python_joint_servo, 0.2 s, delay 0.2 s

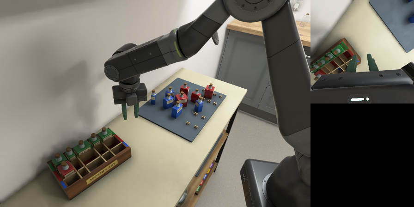R joints 12 45 75 0 60 54, 594 -175 146, 1 0 -100, -91 -41 -1, 30. Torso joints 470. Base. Camera 432 375 638, 10 -79 -61, -99 -16 4
arm.servo_j([0.201, 0.779, 1.307, 0.003, 1.048, 0.940])
arm.gripper.move(0.030)
torso.move(0.470)
base.move(0.000, 0.000, 0.000)

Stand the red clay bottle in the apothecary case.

arm.servo_j([0.377, 0.733, 1.397, -0.002, 1.009, 1.044])
